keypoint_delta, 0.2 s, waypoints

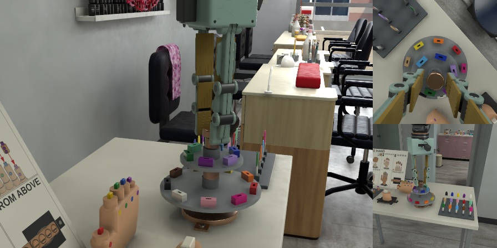R 46 204 700, 0 100 0, 39 0 -92, 44. Camera 1215, 0 28 96, 100 -2 0

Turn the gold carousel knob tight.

R500500500481500487520500514
